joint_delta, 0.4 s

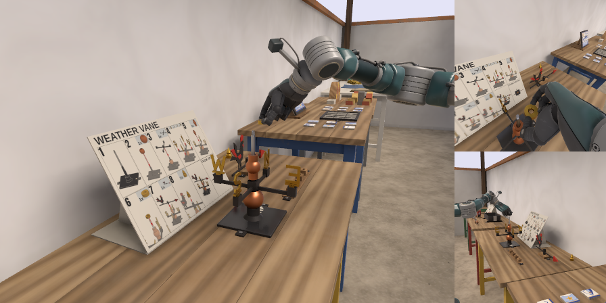R joints 94 8 -77 84 46 -94 121, 643 128 265, 33 41 -85, 76 -65 -2, 15, tips 18 25 107, 17 65 108, 6 45 65, -10 43 57, -22 41 52. Torso joints 604. Base. Camera 121 753 429, 69 -66 -28, -70 -72 -2

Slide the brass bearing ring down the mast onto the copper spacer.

R477469528446511537510496t499502499i500495498m500500500r500500500l500500500 B500500500
